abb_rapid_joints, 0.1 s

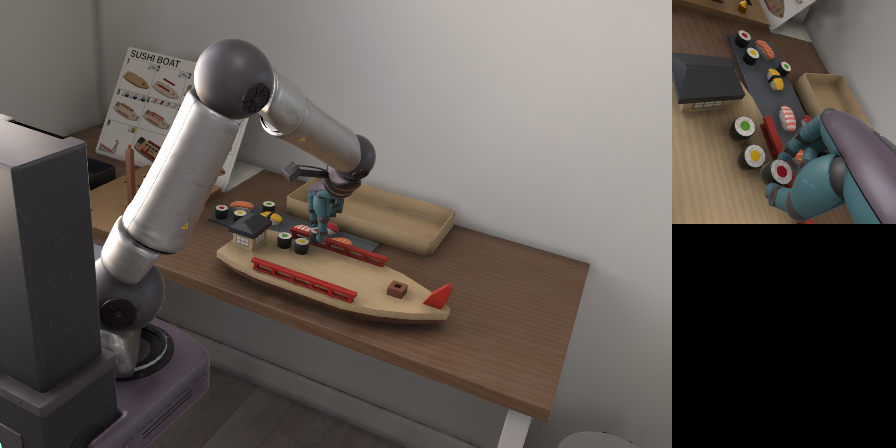R joints 53 25 38 102 27 43 -82, 516 -76 99, 0 0 -100, 72 69 0, 12, tips 15 27 124, 15 65 126, 7 44 69, -9 41 61, -22 40 55. Torso joints 506. Base. Camera -534 -589 721, 81 37 -46, 46 -88 10
MoveAbsJ [53.4,25.0,37.8,102.3,26.6,43.4,-81.6], vmax, fine, tool0;
g_MoveTo 12.2;
Set_thumb [14.7,27.3,124.2];
Set_index [15.3,64.8,125.6];
Set_middle [6.5,44.1,68.6];
Set_ring [-9.5,40.7,61.1];
Set_little [-21.6,40.3,55.0];
Set_torso [505.6];
Set_base [0.0,0.0,0.0];

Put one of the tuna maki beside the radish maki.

MoveAbsJ [54.7,25.6,37.3,103.6,27.0,41.8,-82.8], vmax, fine, tool0;
g_MoveTo 0.0;
Set_thumb [15.5,32.2,123.2];
Set_index [15.2,59.3,124.1];
Set_middle [6.4,44.1,68.9];
Set_ring [-9.6,40.7,61.9];
Set_little [-21.4,40.3,54.9];
Set_base [-0.1,0.1,0.0];
